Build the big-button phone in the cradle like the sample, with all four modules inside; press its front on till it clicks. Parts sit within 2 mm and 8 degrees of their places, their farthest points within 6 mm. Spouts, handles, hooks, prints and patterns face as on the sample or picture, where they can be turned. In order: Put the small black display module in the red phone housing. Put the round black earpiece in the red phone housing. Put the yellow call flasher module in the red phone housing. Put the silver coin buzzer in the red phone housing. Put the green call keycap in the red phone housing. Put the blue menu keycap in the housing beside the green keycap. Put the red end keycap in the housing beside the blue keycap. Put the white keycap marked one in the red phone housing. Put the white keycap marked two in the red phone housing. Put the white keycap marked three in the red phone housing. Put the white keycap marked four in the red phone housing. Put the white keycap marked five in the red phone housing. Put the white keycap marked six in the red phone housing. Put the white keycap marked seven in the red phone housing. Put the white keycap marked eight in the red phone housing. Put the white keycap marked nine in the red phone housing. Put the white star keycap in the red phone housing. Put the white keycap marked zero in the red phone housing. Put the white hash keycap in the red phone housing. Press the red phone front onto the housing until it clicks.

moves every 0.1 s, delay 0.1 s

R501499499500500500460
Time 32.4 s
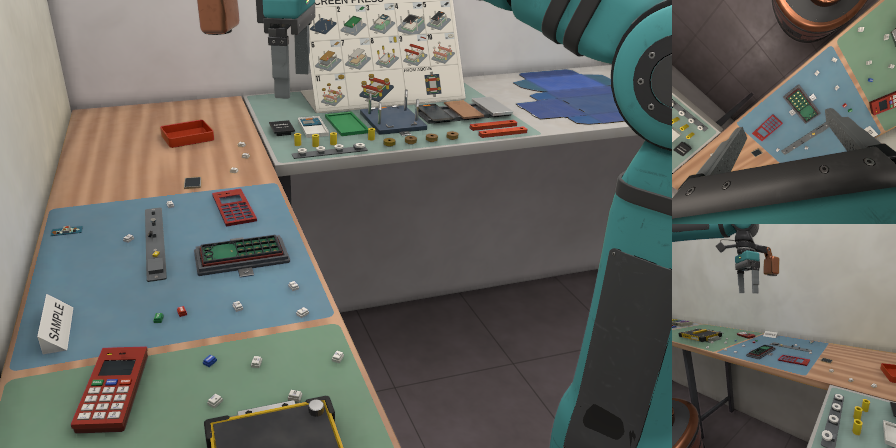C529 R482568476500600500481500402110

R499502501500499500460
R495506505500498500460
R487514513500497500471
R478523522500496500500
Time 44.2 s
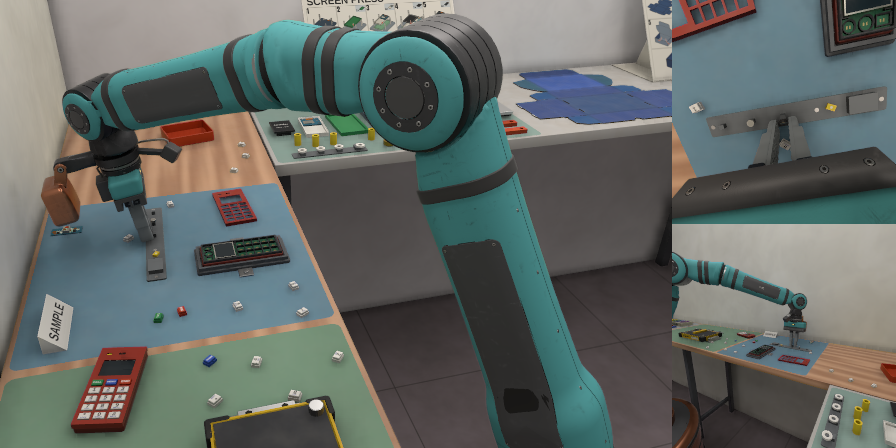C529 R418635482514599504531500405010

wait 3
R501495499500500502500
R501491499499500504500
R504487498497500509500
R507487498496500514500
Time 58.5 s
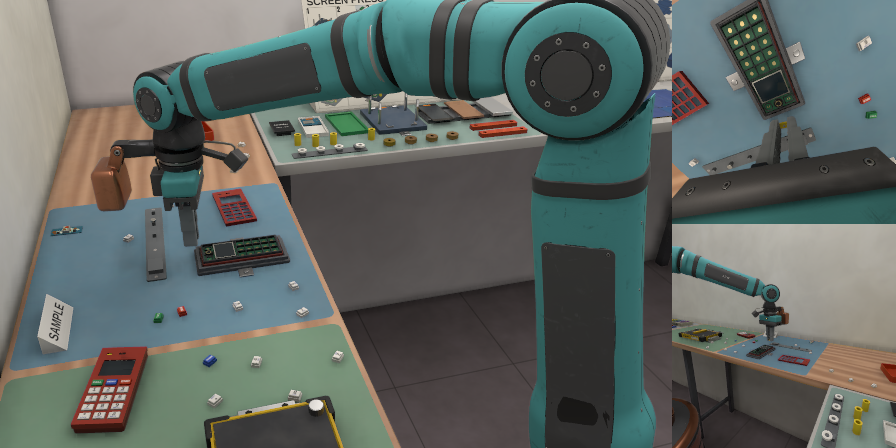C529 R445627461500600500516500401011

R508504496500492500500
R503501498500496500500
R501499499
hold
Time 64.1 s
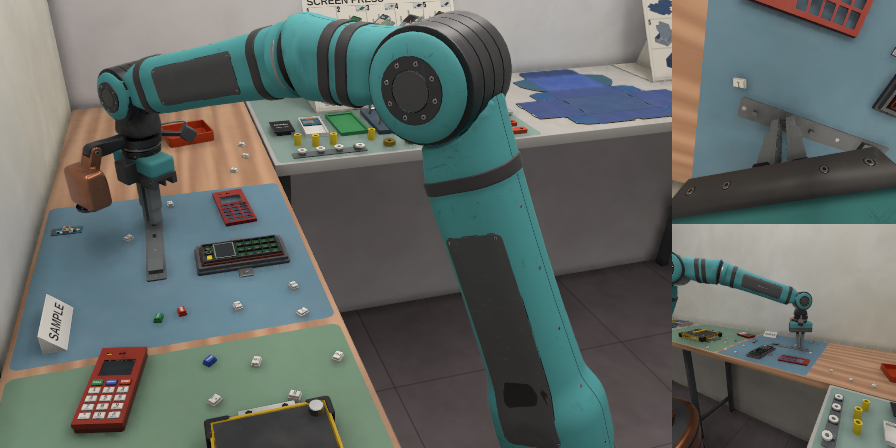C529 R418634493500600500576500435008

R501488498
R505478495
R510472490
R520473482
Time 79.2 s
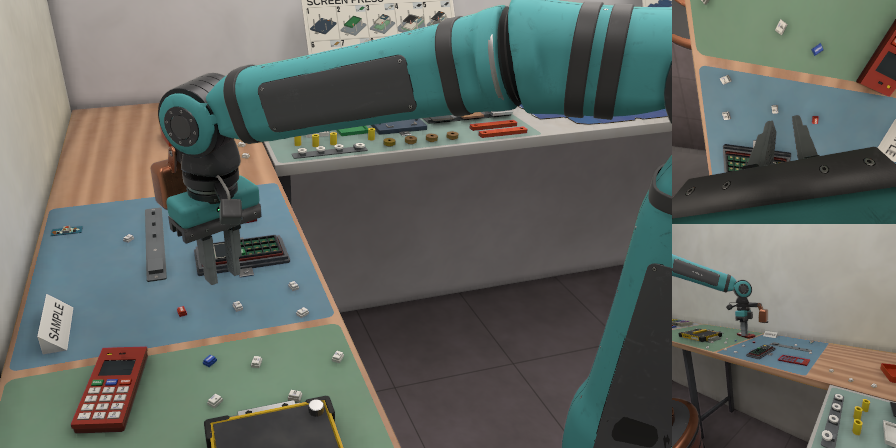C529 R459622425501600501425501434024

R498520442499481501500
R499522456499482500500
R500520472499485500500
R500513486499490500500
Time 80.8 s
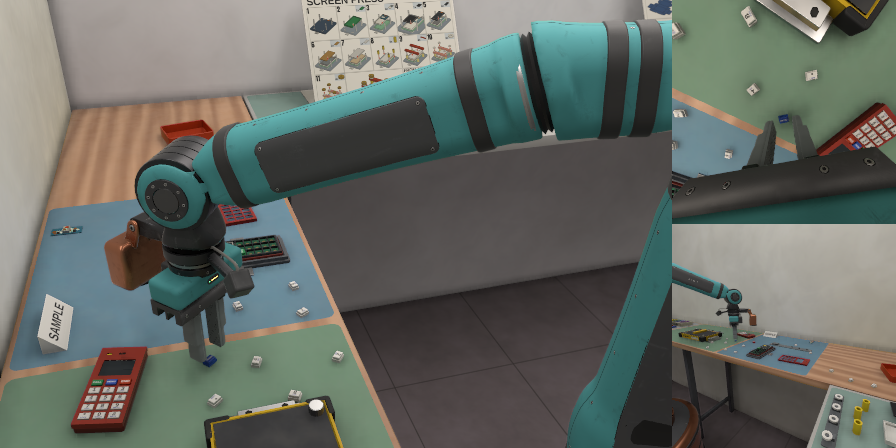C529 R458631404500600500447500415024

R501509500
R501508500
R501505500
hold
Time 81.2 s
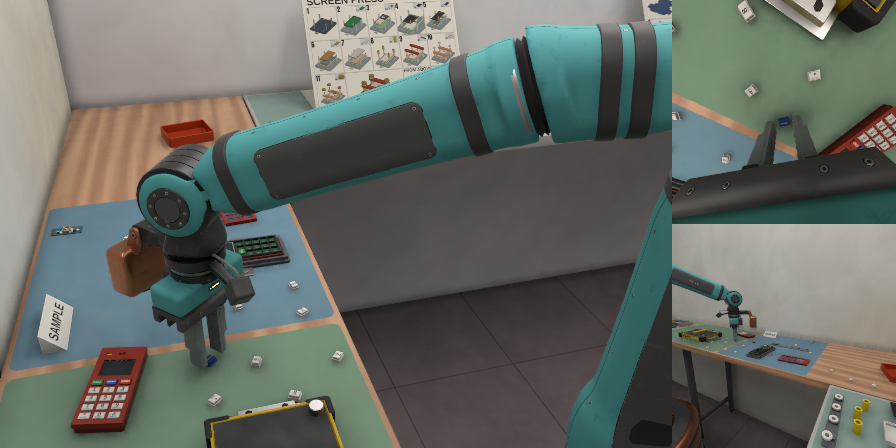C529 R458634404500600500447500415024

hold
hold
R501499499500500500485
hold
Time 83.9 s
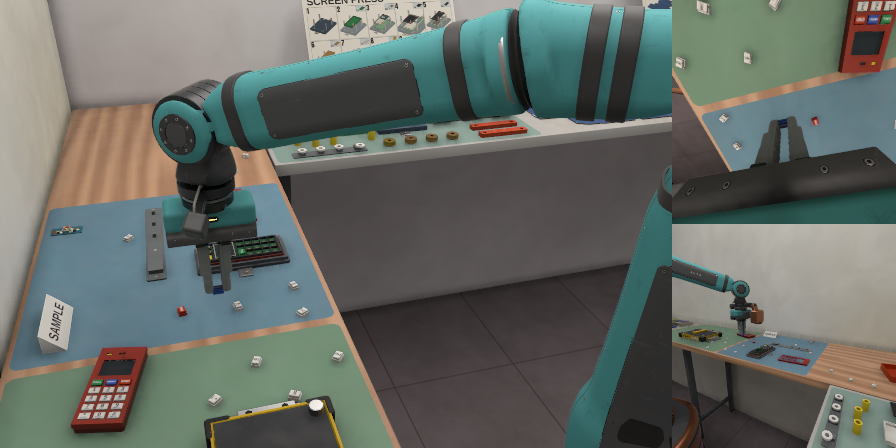C529 R458622426500600500402500482012

R501499523501523500500
R502499523500523500500
R502499523500523500500
R502499524500523500500
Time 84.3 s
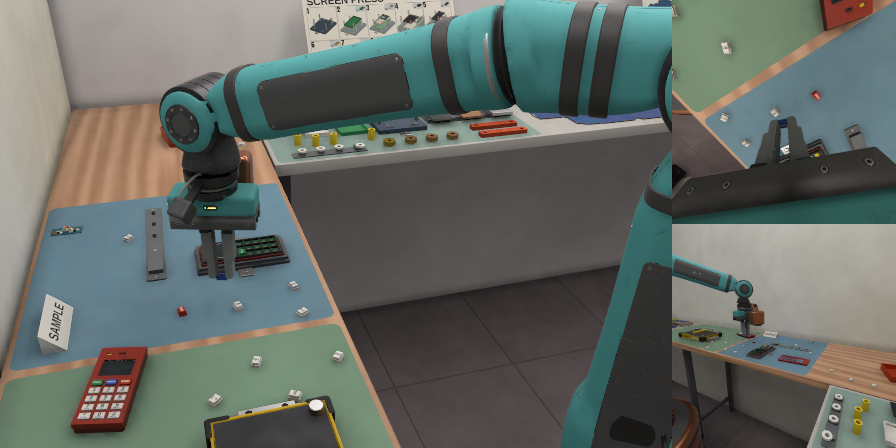C529 R459622435500600500401500510012

R501499523501523500500
R501499523501523500500
R501498523500523500500
R502498523500523500500
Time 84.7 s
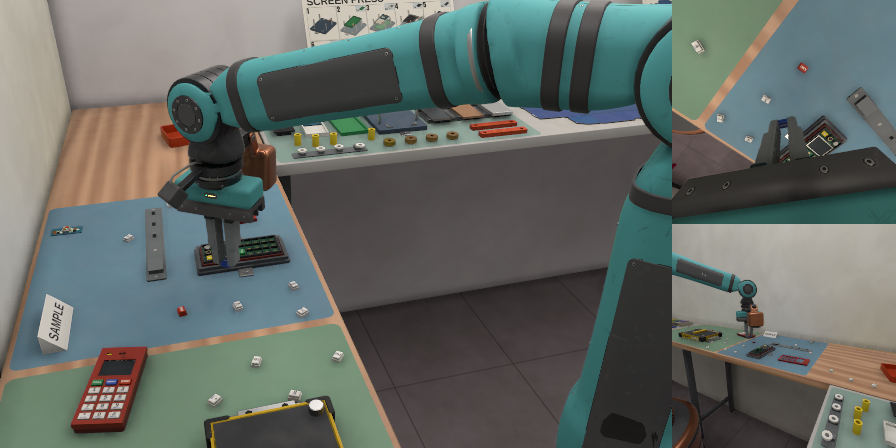C529 R459622442500600500406500535012

R501499523500523500500
R501499523501523500500
R501499523501523500500
R502498523500523500500
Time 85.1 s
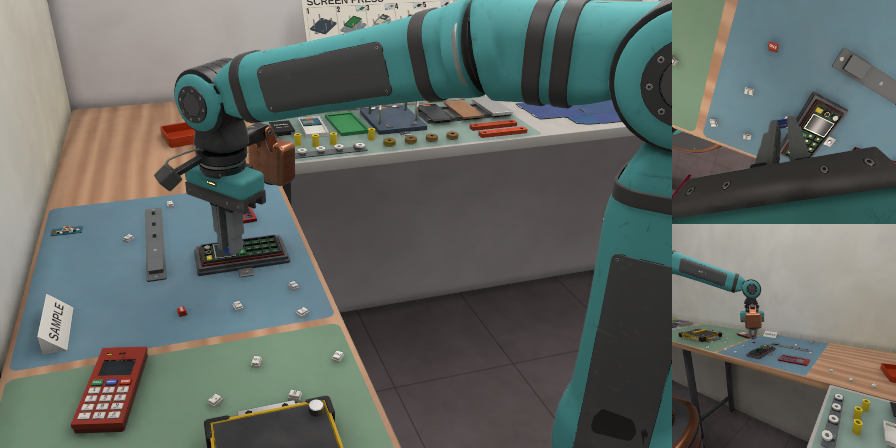C529 R459622452500600500422500563012

R502499523500523500500
R501500523500522500500
R501502523500522500500
R501505522501523500500
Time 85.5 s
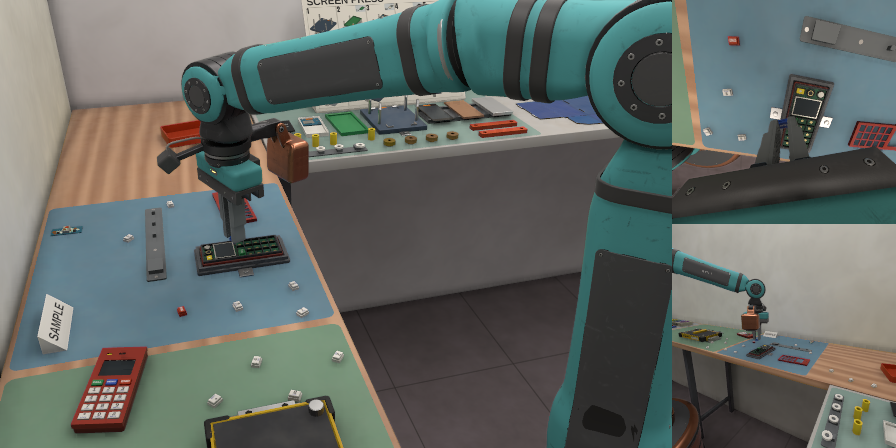C529 R459622460500600500442500582012

R502510520501523500500
R502515517500522499500
R501515511500519500500
R501511506500515500500
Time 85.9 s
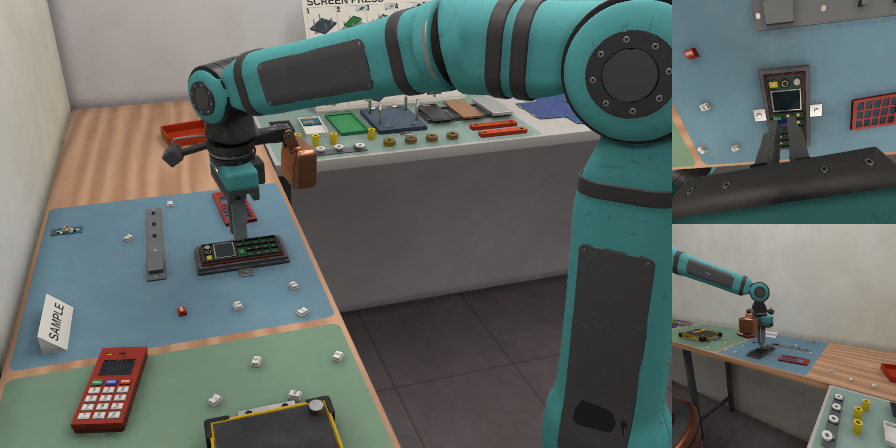C529 R460627467500600500466500594012

R501505502
R501501500500504500500
hold
hold
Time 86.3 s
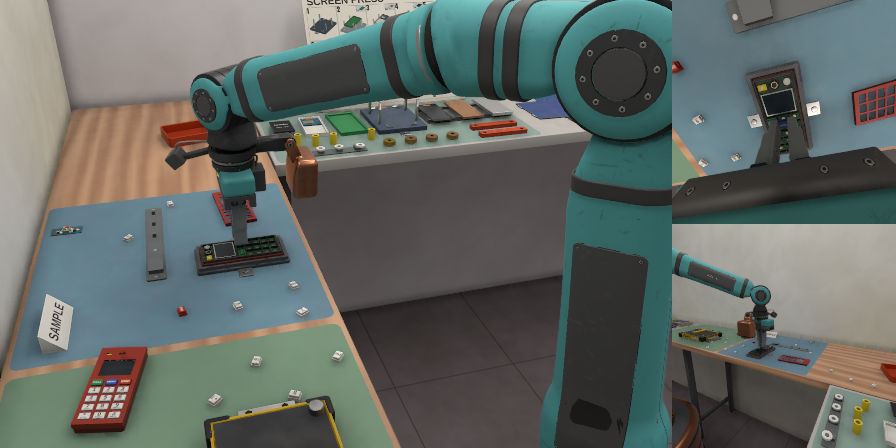C529 R460628467500600500474500597012

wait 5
R501501498
R501503498
R501505498
R500504499
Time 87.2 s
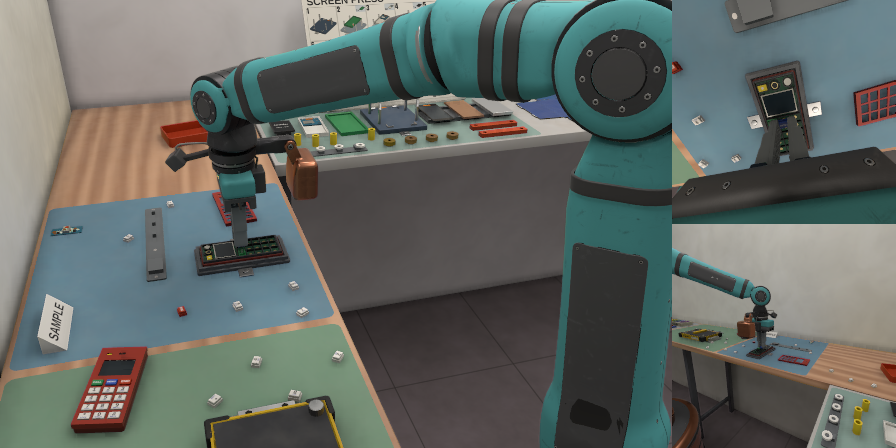C529 R460630467500600500474500597012

R500503499
hold
R501500499
hold
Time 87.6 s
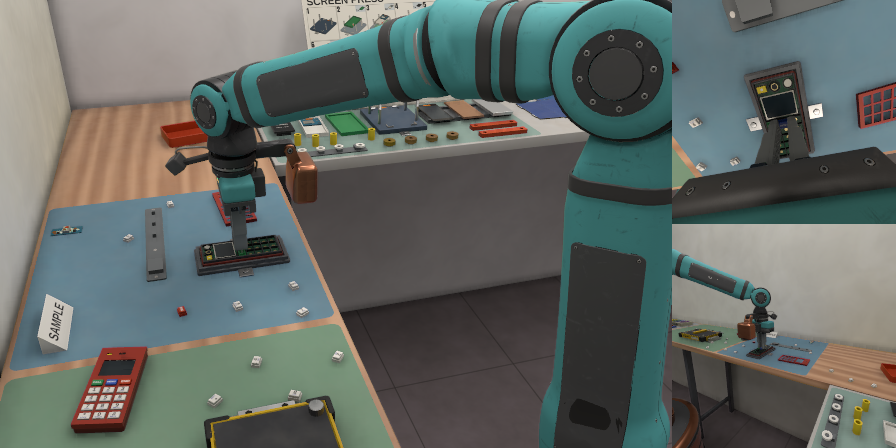C529 R460631467500600500474500597012

hold
R501499499500500500507
hold
hold
hold
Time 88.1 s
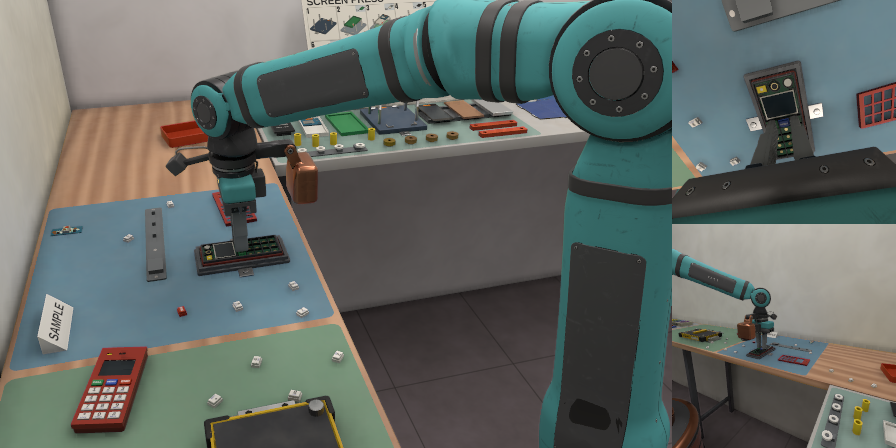C529 R460631467500600500474500597019

R500497499
R500493499
R499487496501499500505
R497480490501498500500
R493477480500496500500
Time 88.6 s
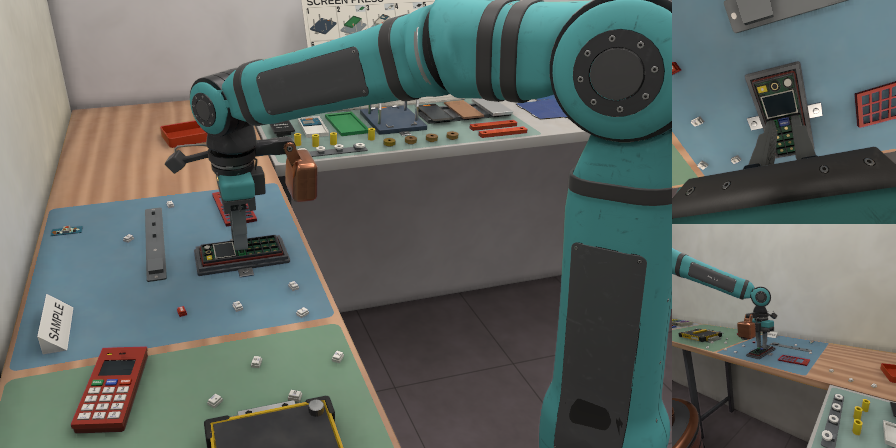C529 R459628467500600500473500596024

R487480468500495500500
R483487457500495500500
R480493450500495500500
R479499447500495500500
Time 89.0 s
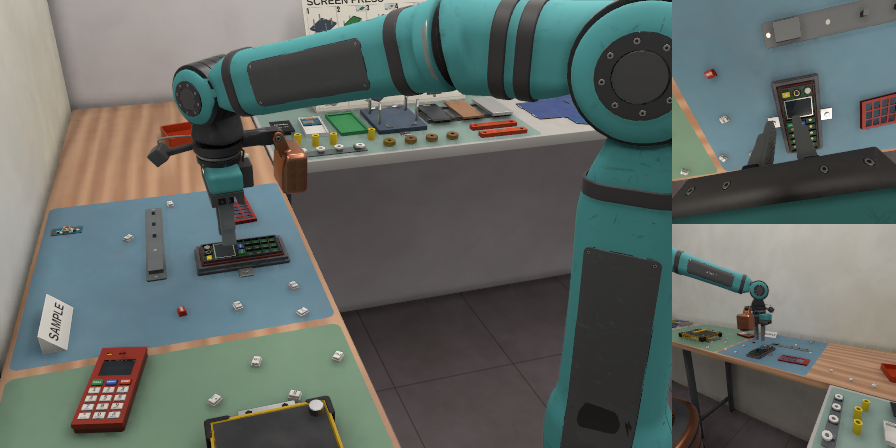C529 R454622455500600500468500595024

R478504447499494501500
R479511450499494501500
R481518455499494501500
R486521465500495500500
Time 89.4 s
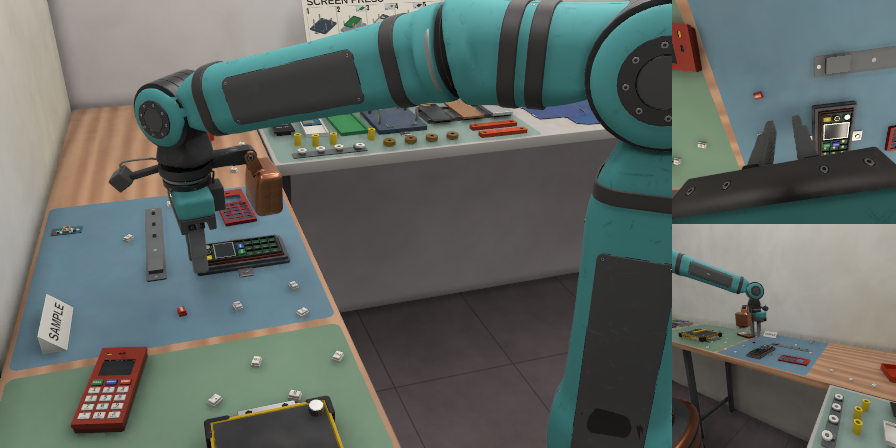C529 R447625437500600500462500592024

R491518478500496500500
R496511489
hold
hold
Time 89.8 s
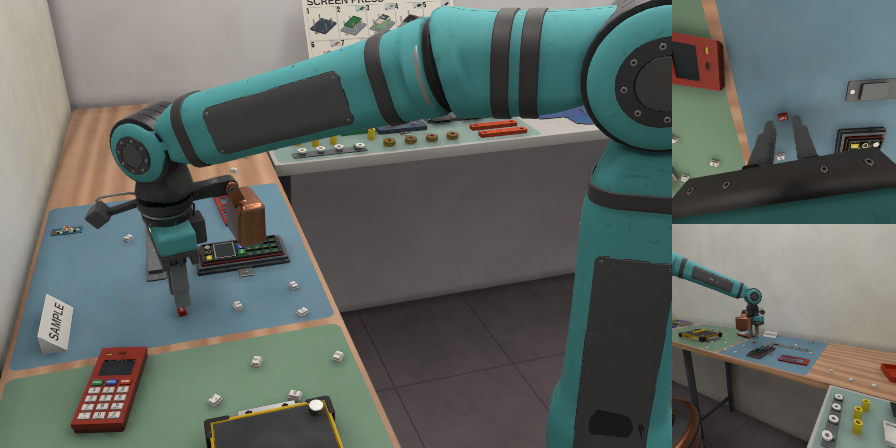C529 R443630430500600501458500591024

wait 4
R501499500
hold
hold
R501504500
R501508500
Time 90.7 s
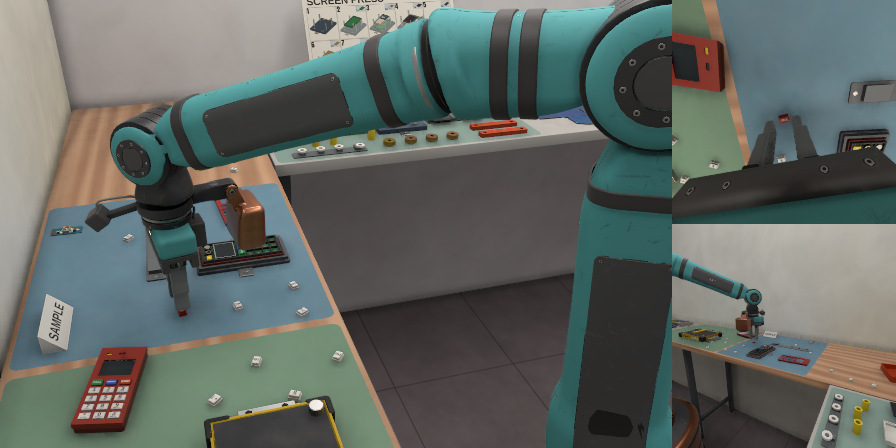C529 R443631430500600500458500591024

R501510500
R501508500
hold
R501502499
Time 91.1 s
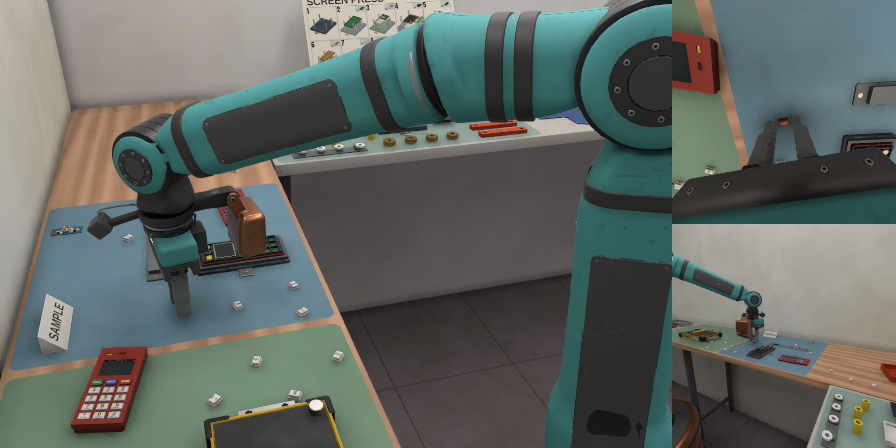C529 R443635430500600500458500591024

hold
R501500499500500500485
hold
hold
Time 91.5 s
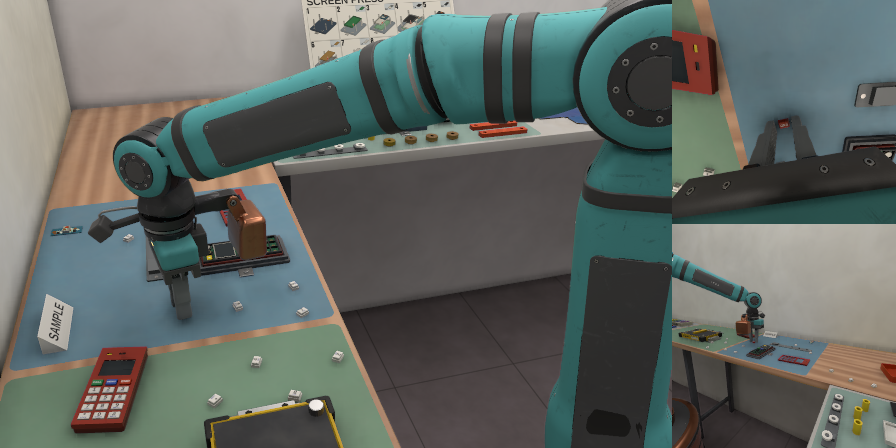C529 R443635430500600500458500591012

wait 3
R500493500
R501486500500499500500
R501475501500494500500
R502467502500488500500
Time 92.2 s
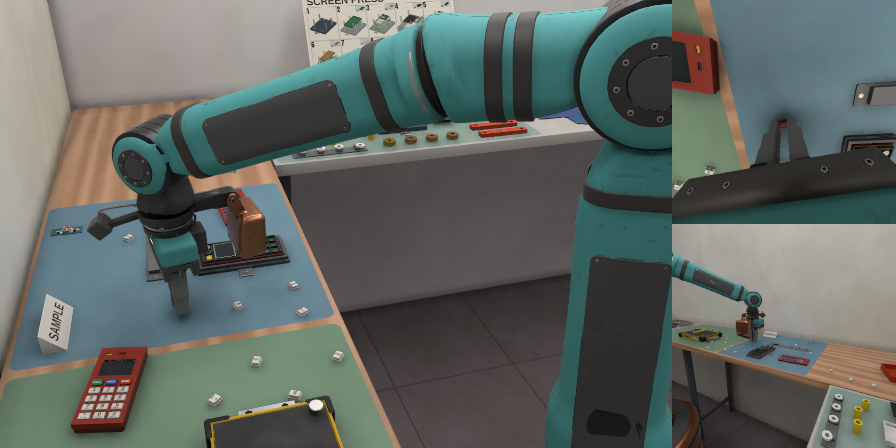C529 R443633430500600500457500590012

R503469505500482500500
R504476508500479500500
R505486511500477500500
R505493511500476500500
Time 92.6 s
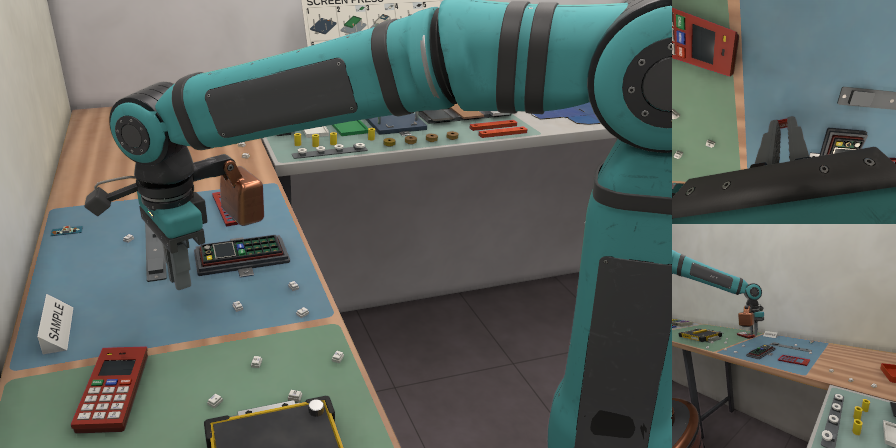C529 R444623432500600500439500579012

R505497512500476500500
R505498512500477501500
R505499512500477501500
R505499511500477500500
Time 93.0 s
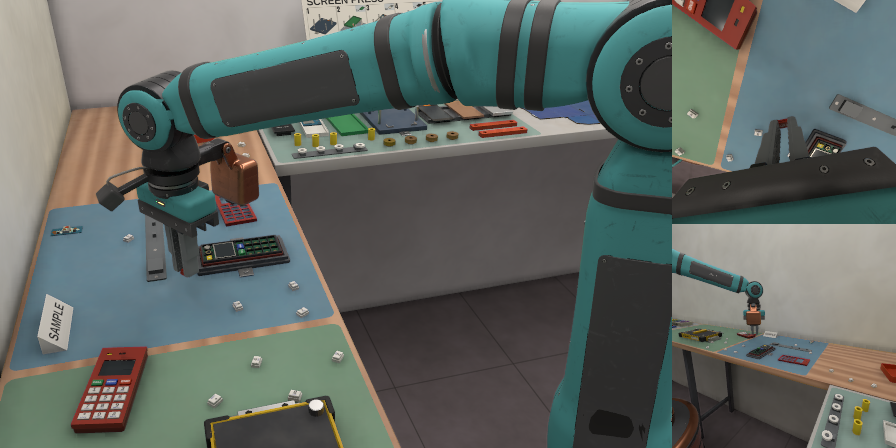C529 R446622437500600500418500558012

R505499511501476500500
R505499512501476500500
R505499512500476500500
R505499512500477500500
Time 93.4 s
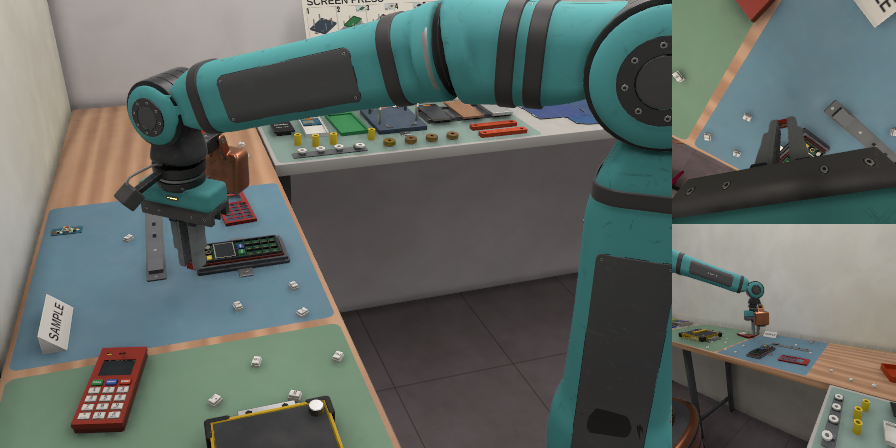C529 R447622441500600500405500531012

R505499512500477500500
R506499512500477500500
R506499511500476500500
R505499511500476500500
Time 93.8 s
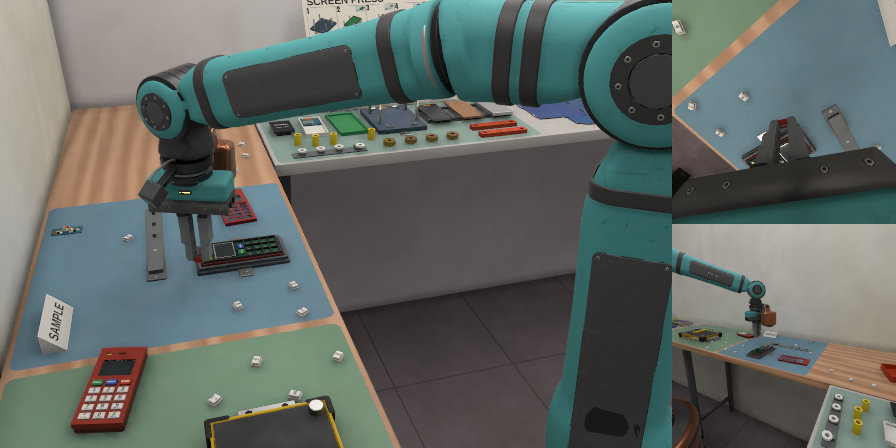C529 R449622445500600500400500503012

R505499511500476500500
R505499512500477500500
R505499512500477500500
R505498512500477501500
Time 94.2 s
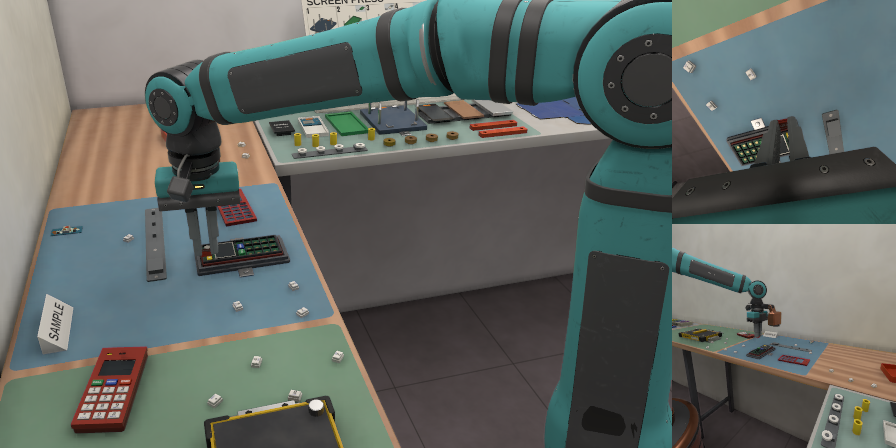C529 R450622449500600500403500477012

R506498511501476501500
R506498511501476500500
R505499511500476500500
R505499512500477500500
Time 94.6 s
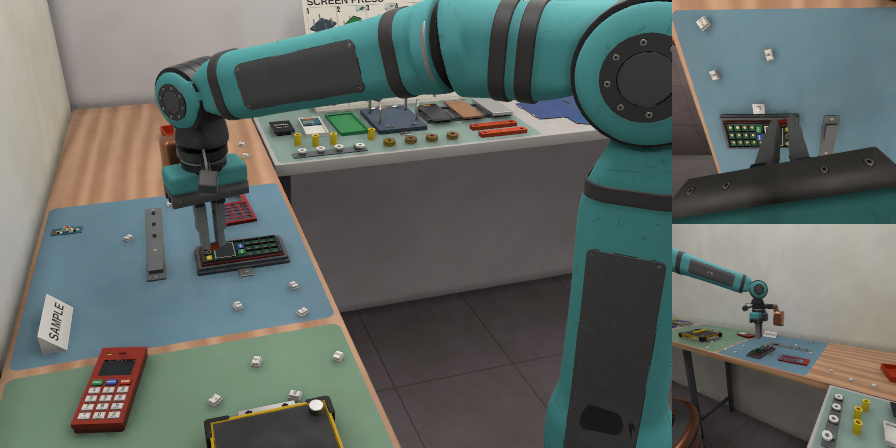C529 R452622454500600500415500447012

R505499512500477500500
R506498512500477500500
R505498511500476500500
R505499511500476500500
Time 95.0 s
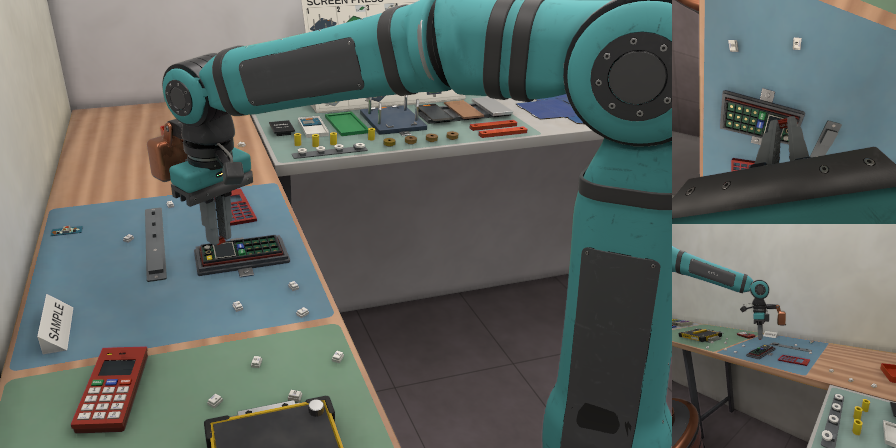C529 R454622458500600500434500425012

R505499511500476500500
R505499512500477500500
R505498512500477500500
R505498511500476500500
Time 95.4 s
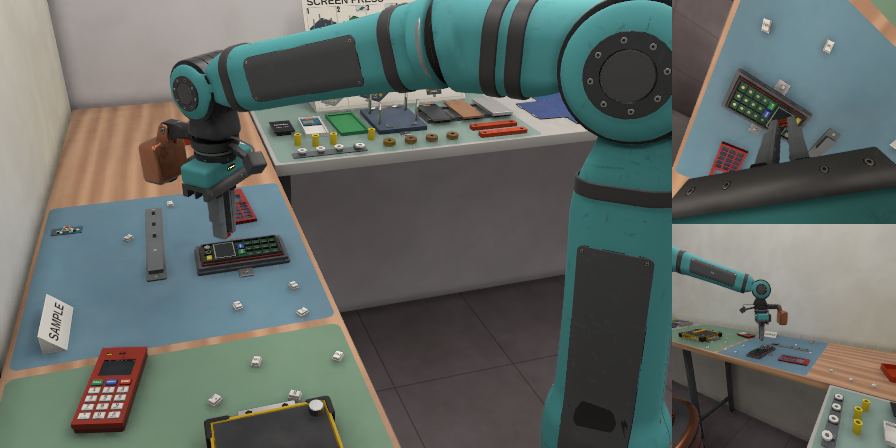C529 R455622462500600500455500411012

R505499511500476500500
R506500511500476500500
R505502511500477500500
R505505511500477500500
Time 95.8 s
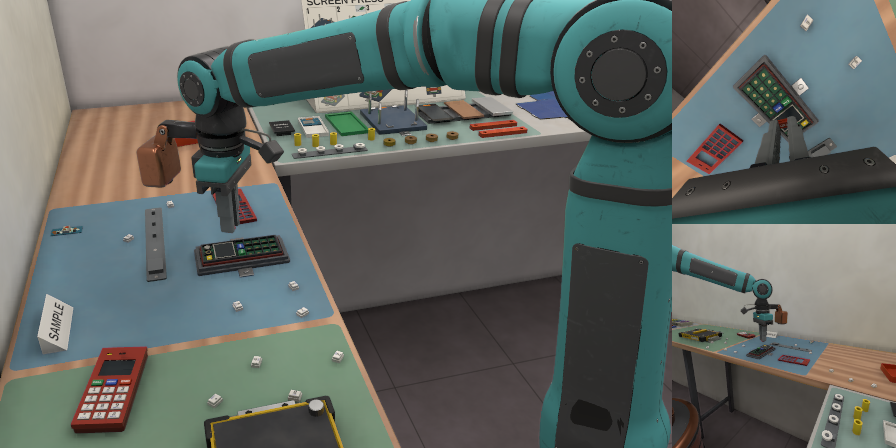C529 R457622467500600500487500401012

R505510510500477500500
R504514509500477500500
R503513506500480500500
R502510502500485500500
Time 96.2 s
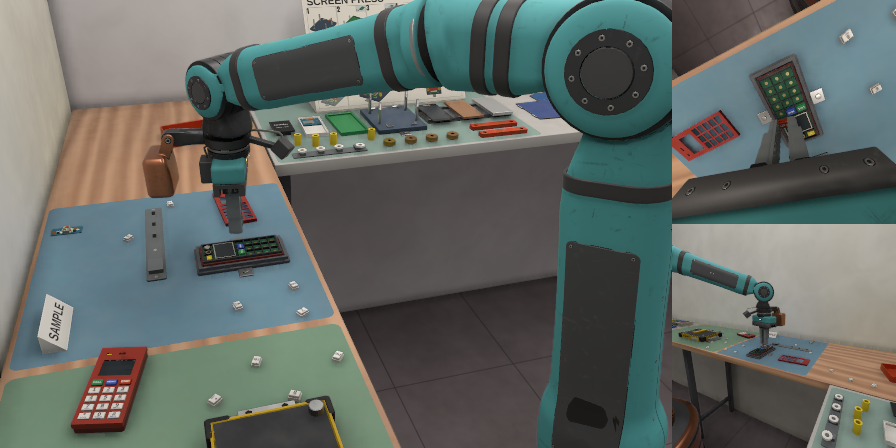C529 R458626471500600500515500401012

R501505500500491501500
hold
hold
hold
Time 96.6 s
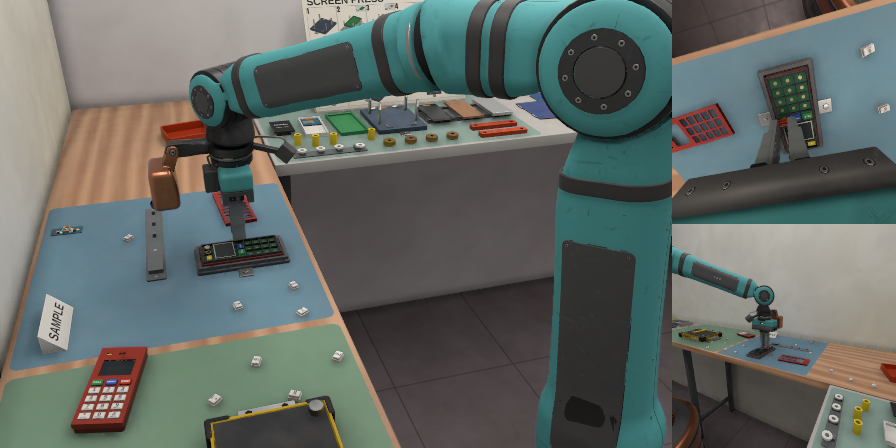C529 R458629471500600500526500403012

hold
hold
hold
R501498498
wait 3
R501501499
R501504499
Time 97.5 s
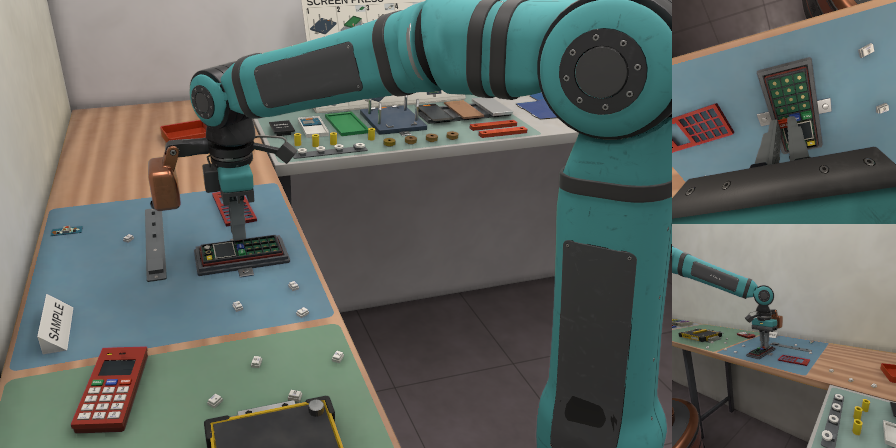C529 R459629471500600500526500403012

R501505499
R500504499
R500503499
hold
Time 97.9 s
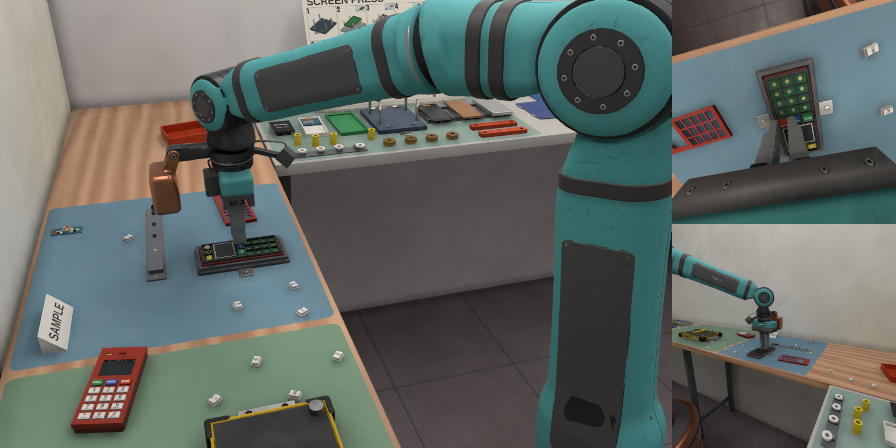C529 R458631471500600500526500403012

hold
R501499499
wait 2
R501499499501499500507
hold
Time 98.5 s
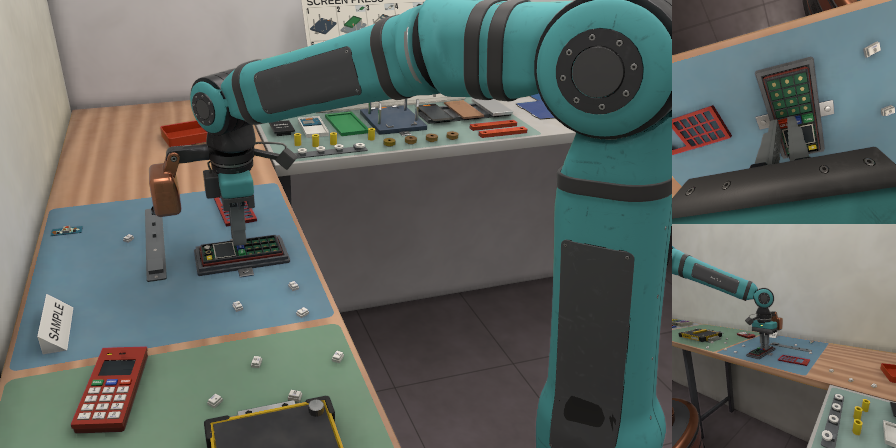C529 R459631471500600500526500403013

hold
R500499499500500500500
R500497499
R500493499
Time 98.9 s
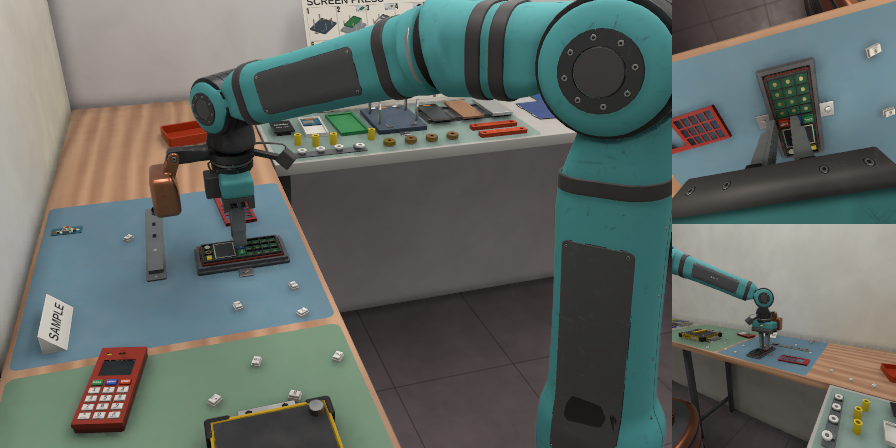C529 R458631471500600500527500404019

R498486501500500500505
R494478506500498500500
R486476515500497500500
R475479527500496500500
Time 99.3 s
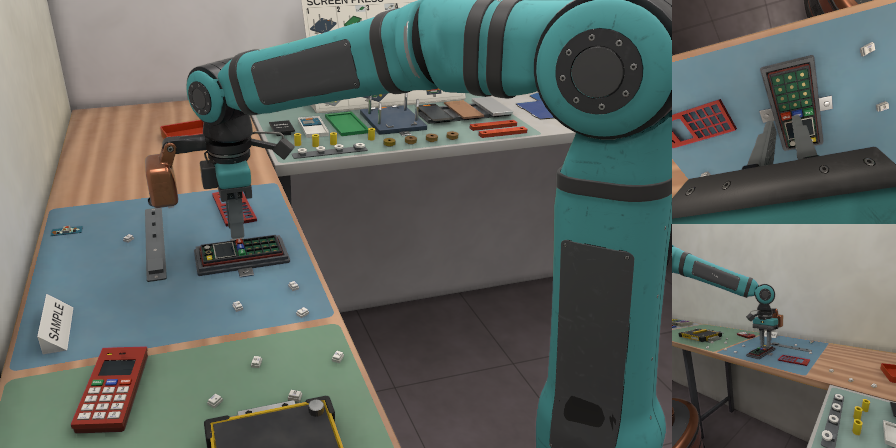C529 R456625473500600500528500404024

R466486536500495500500
R460493542500495500500
R459497543500495500500
R458498544500495500500
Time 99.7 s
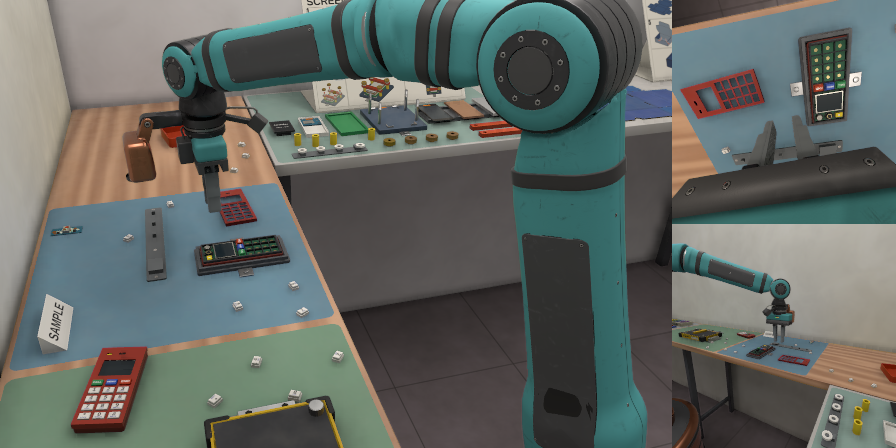C529 R445622485500600500533500406024

R458501544501494500500
R458505545501494500500
R460512542501495501500
R465519537500495501500
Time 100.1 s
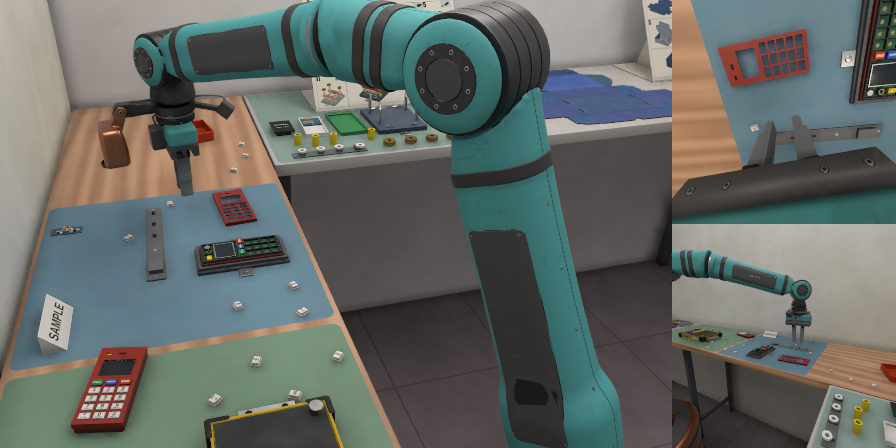C529 R430623501501600500540500408024

R473522528500495501500
R484519517500496500500
R492511508501497500500
R498504502
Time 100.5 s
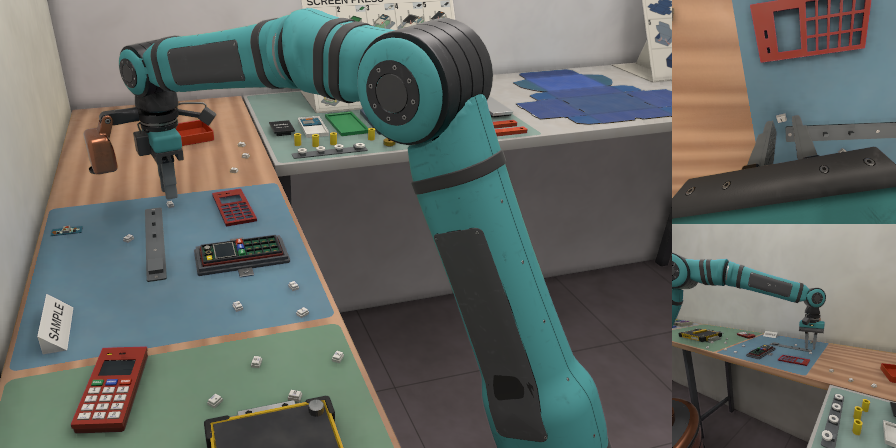C529 R421631511500600499545499411024

hold
hold
hold
R501503499
R501507499
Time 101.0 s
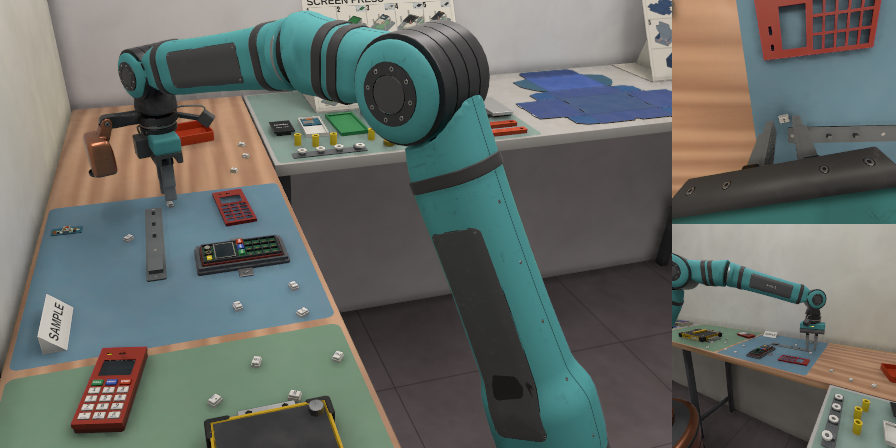C529 R421631512500600500545500411024

R501509499
R500507499
R500504499
R500502499
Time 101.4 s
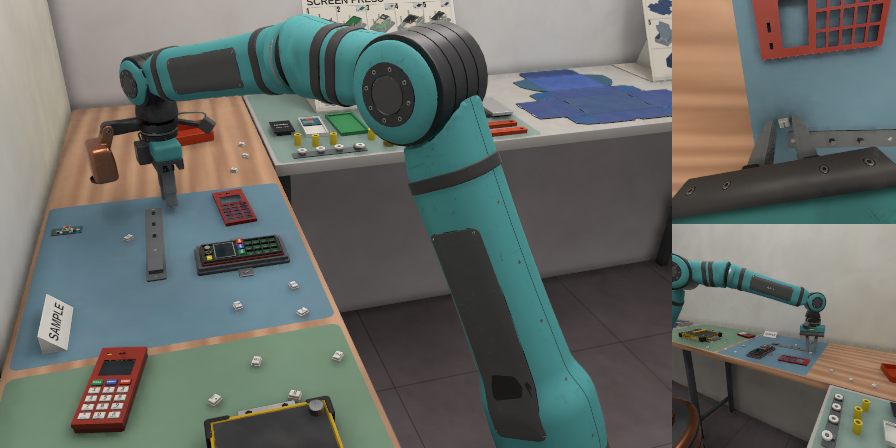C529 R421635512500600500545500411024

R501500499
hold
R501498499500500500486
hold
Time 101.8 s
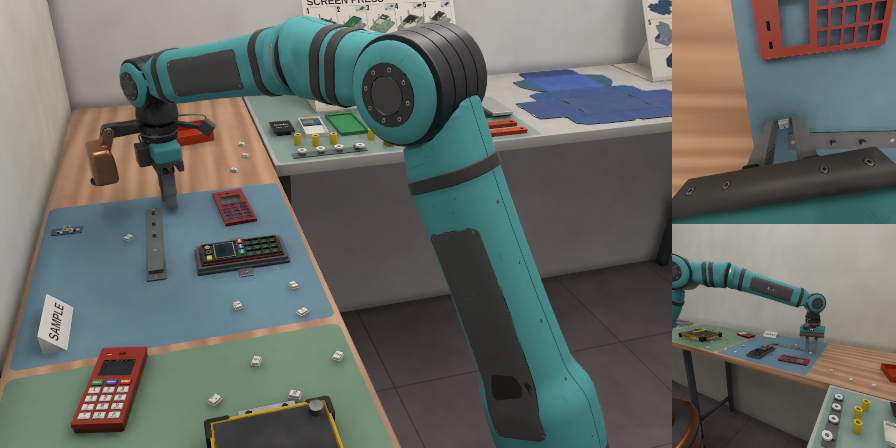C529 R421635512500600500545500411023

hold
R501498499500500500497
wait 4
R500493499
R501486498
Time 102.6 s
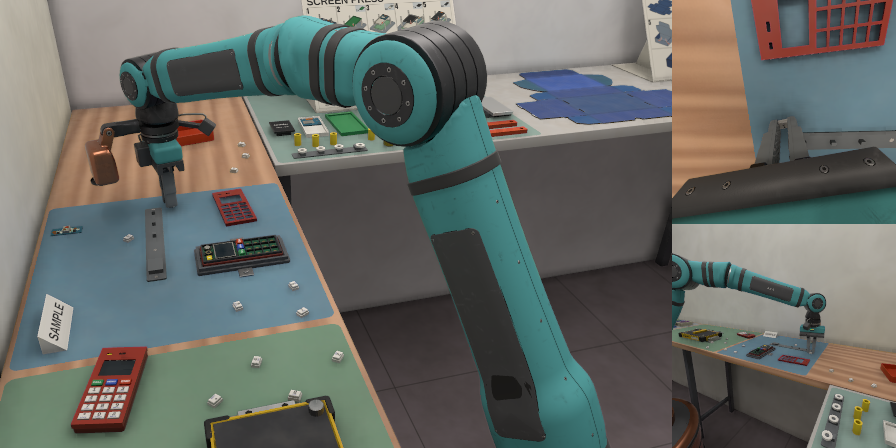C529 R421635512500600500545500411012

R505474494500501501500
R511466488500503500500
R521466478500504500500
R529474468500504500500
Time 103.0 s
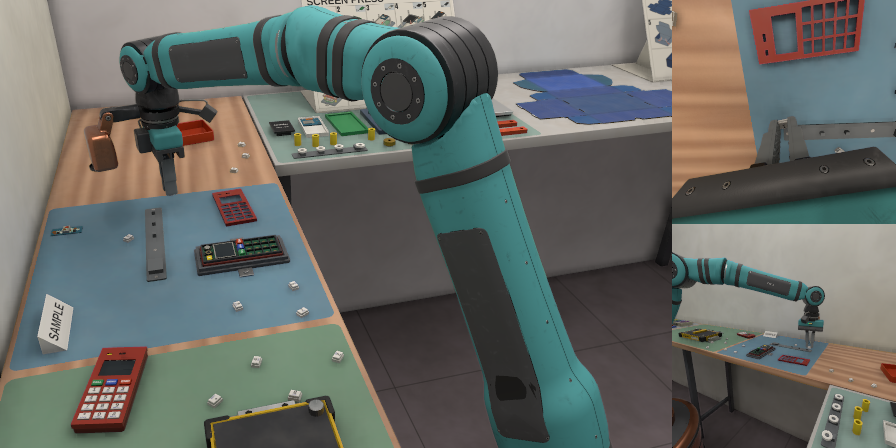C529 R424625508500600500543500410012

R537485460500504500500
R540493456500504500500
R542497455500505500500
R542498454500505500500
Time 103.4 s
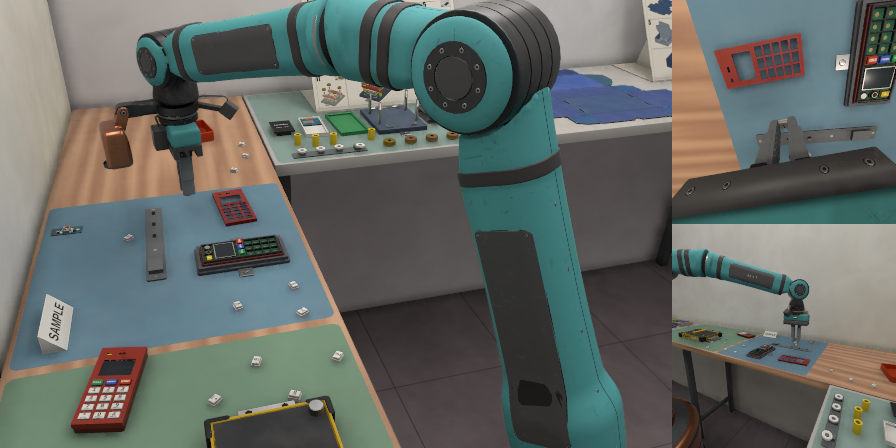C529 R435622496500600500539500408012

R542498454500505500500
R542499454500505500500
R542502455500505500500
R541505456500504500500
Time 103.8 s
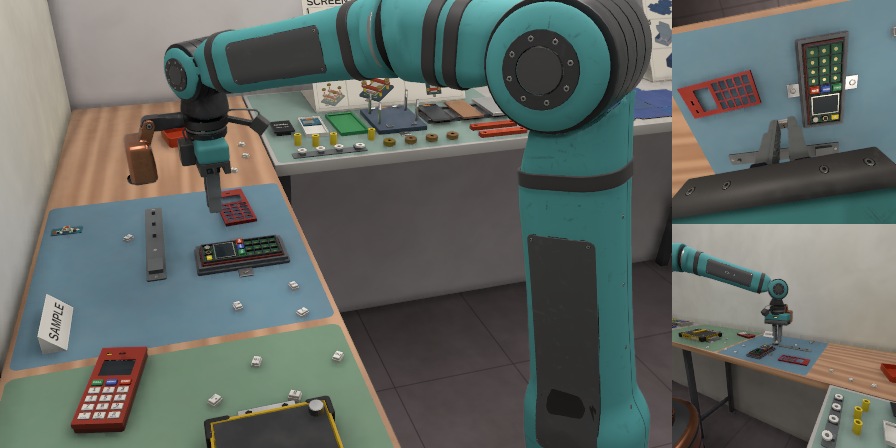C529 R451622478500600500532501405012

R537511459500504500500
R531515465500504500500
R522514476499504499500
R513511486499503499500
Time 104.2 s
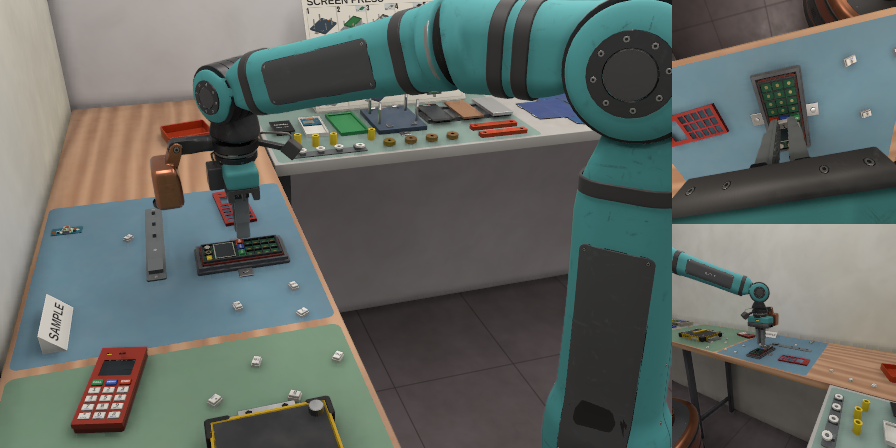C529 R463627465500600501528501404012

hold
R502502497500501500500
R501499499
hold
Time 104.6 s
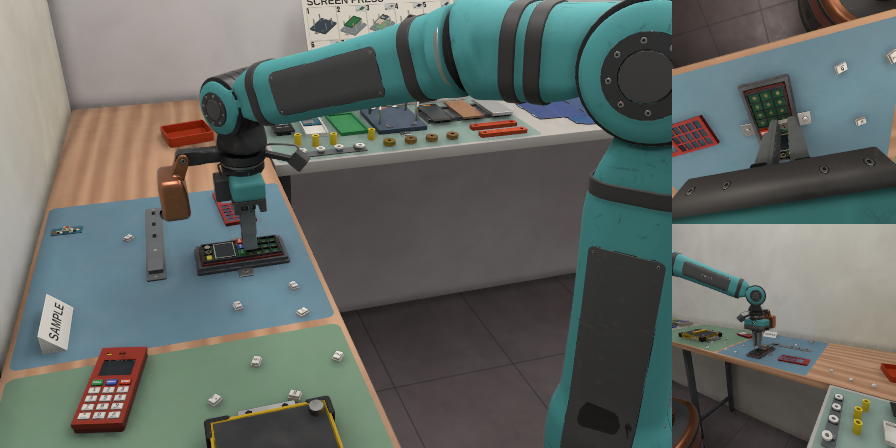C529 R464629464500600500526500403012

hold
R501501499
R502503499
R502505499
R501504499
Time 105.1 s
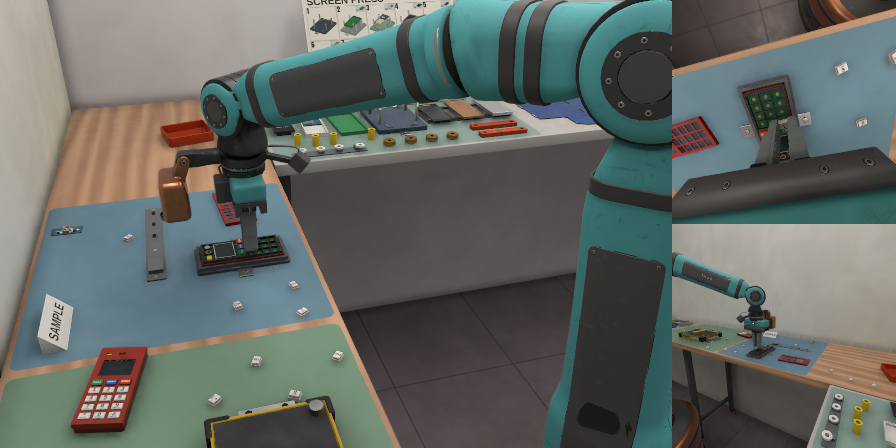C529 R464630464500600500526500403012

R500503499
hold
hold
hold
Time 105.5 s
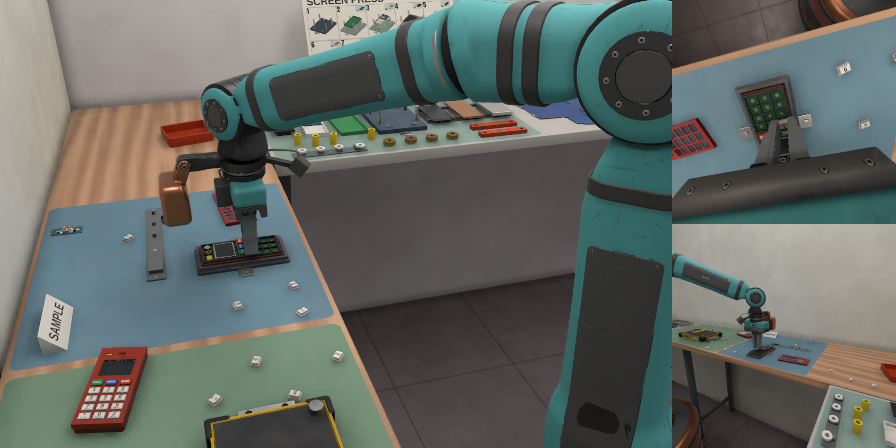C529 R464631464500600500526500403012

R501499499500500500507
hold
hold
hold
R501498500
